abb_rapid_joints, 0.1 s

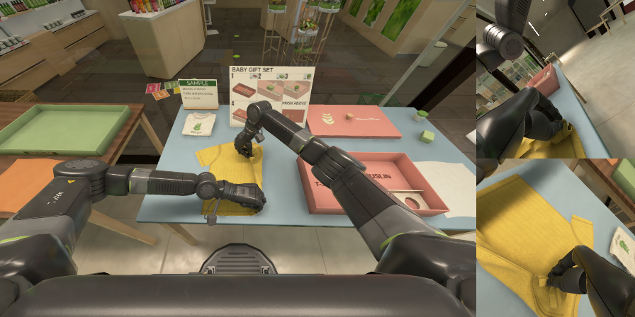R joints 62 10 -61 59 67 -84 -52, 524 -50 47, -1 -36 -93, -5 93 -36, 0, tips 17 41 126, 21 53 126, 7 52 127, -13 47 122, -28 49 109. L joints 62 32 -104 108 90 -12 -38, 286 -77 30, -1 -42 -91, 5 91 -42, 0, tips 14 -39 124, 19 -52 125, 3 -49 127, -13 -47 122, -28 -49 109. Torso joints 330. Base. Head 0 52. Camera 75 0 616, 60 0 -80, 0 -100 0
T_ROB_R: MoveAbsJ [62.0,9.9,-61.4,59.0,67.3,-83.9,-51.7], vmax, fine, tool0;
T_ROB_R: g_MoveTo 0.0;
T_ROB_R: Set_thumb [16.9,41.0,126.0];
T_ROB_R: Set_index [21.3,52.9,126.4];
T_ROB_R: Set_middle [6.8,51.7,127.0];
T_ROB_R: Set_ring [-12.6,47.0,121.8];
T_ROB_R: Set_little [-28.0,48.9,109.4];
T_ROB_L: MoveAbsJ [62.1,32.0,-104.1,107.9,89.9,-12.2,-37.5], vmax, fine, tool0;
T_ROB_L: g_MoveTo 0.0;
T_ROB_L: Set_thumb [14.3,-38.9,124.4];
T_ROB_L: Set_index [18.9,-51.9,125.5];
T_ROB_L: Set_middle [3.4,-49.4,126.6];
T_ROB_L: Set_ring [-12.8,-47.4,121.8];
T_ROB_L: Set_little [-28.0,-49.1,109.3];
Set_torso [329.8];
Set_base [0.0,0.0,0.0];
Set_head [-0.1,52.1];

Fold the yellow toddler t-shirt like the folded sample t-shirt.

T_ROB_R: MoveAbsJ [63.1,5.3,-63.2,52.7,66.1,-83.8,-54.0], vmax, fine, tool0;
T_ROB_R: Set_thumb [18.9,77.9,108.3];
T_ROB_R: Set_index [19.2,31.0,116.2];
T_ROB_R: Set_middle [5.4,39.3,120.3];
T_ROB_R: Set_ring [-12.5,47.7,121.8];
T_ROB_R: Set_little [-27.9,48.8,109.4];
T_ROB_L: MoveAbsJ [54.8,34.5,-96.8,106.9,101.3,-15.4,-54.1], vmax, fine, tool0;
T_ROB_L: Set_thumb [19.4,-70.5,109.0];
T_ROB_L: Set_index [19.4,-35.1,118.1];
T_ROB_L: Set_middle [5.0,-38.0,120.4];
T_ROB_L: Set_ring [-12.7,-47.5,121.7];
T_ROB_L: Set_little [-27.9,-49.9,109.3];
Set_base [0.1,0.2,0.0];
